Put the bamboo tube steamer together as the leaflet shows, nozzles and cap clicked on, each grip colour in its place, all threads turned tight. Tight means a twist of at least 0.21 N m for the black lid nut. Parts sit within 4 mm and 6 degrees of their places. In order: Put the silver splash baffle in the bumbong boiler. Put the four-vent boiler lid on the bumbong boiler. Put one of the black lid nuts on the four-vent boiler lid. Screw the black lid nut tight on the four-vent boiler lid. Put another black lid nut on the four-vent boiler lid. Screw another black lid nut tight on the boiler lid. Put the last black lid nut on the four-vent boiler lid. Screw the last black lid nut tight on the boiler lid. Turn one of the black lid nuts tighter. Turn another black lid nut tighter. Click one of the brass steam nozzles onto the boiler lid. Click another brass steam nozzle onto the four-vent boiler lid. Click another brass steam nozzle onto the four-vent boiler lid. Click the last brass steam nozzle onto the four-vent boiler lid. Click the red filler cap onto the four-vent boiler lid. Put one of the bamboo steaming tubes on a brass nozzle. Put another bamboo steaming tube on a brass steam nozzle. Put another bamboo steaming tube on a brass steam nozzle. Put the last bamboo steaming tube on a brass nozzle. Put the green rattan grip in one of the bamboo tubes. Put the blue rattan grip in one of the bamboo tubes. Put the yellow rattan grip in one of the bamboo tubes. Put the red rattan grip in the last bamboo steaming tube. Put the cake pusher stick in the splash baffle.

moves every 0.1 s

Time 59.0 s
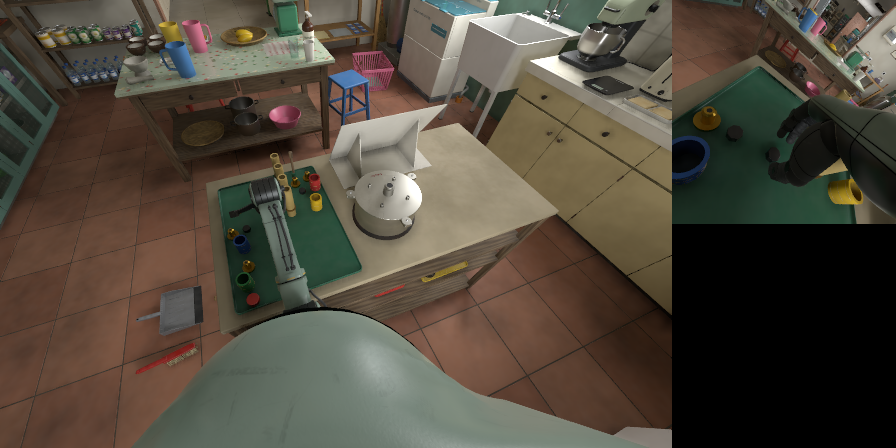C554 R439679391500600500463500593044t520524649i531587650m508588650r487549580e482656290 E491554

R500519500t500505500i500494500m500495500
R500515499t500504500i500494500m500495500
R500510500t500504500i500494500m500495500
R500505500t500504500i500494500m500495500
R500502500t500504500i500494500m500495500
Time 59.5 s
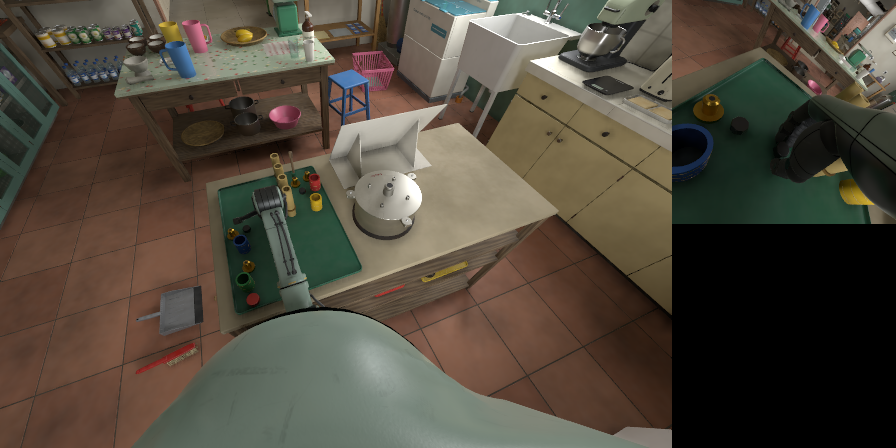C554 R439686391500600500463500593028t520531649i531577650m508580650r487549580e482657288 E491554

Rt500504500i500494500m500495500
Rt500505500i500494500m500495500
Rt499500500i500498500m500495500
Rm500495500
Rt501512497i498493498m500496498r500500499
